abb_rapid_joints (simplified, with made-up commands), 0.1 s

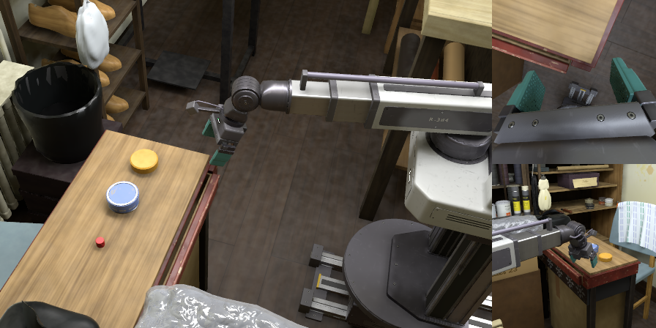R joints -14 74 74 6 -67 164, 647 163 796, 35 19 -92, 47 -88 0, 94. Torso joints 494. Base. Camera 378 1075 1796, 13 -66 -74, -96 -26 6
MoveAbsJ [-13.5,73.6,73.6,6.3,-67.1,164.0], v10, fine, tool0;
g_MoveTo 94.0;
Set_torso [493.9];
Set_base [0.0,0.0,0.0];

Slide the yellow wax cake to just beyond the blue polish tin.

Stop;
